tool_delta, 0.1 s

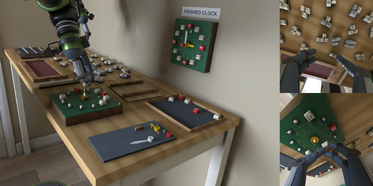R -148 224 650, 30 93 19, -13 -16 98, 1, tips 0 -11 144, 12 14 146, -12 1 144. L -268 174 1046, 1 100 0, 77 -1 -64, 50, tips 0 34 145, 12 -34 146, -12 -33 147. Base. Camera 1129, 2 37 93, 100 -6 0

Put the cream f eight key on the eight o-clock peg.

R553503495499502501499t500504499i500493498m500499500 L500500500500500500499t500500500m500500500 B500500500
